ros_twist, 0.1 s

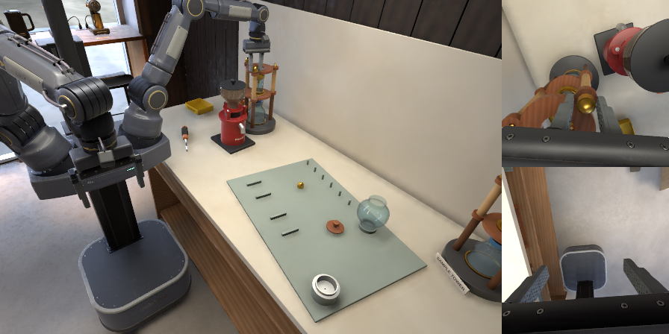R 511 -57 318, 0 0 -100, 0 -100 0, 110. L 44 708 332, 0 0 -100, -34 -94 0, 33. Base. Camera 1094 -131 781, -62 50 -60, 60 80 4

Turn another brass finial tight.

right_twist: {linear: {x: 0.000, y: 0.000, z: 0.000}, angular: {x: 0.00, y: 0.00, z: 0.00}}
right_gripper: {position: 0.110}
left_twist: {linear: {x: 0.003, y: -0.007, z: -0.009}, angular: {x: 0.00, y: 0.00, z: 2.02}}
left_gripper: {position: 0.033}
cmd_vel: {linear: {x: 0.000, y: 0.000}, angular: {z: 0.00}}
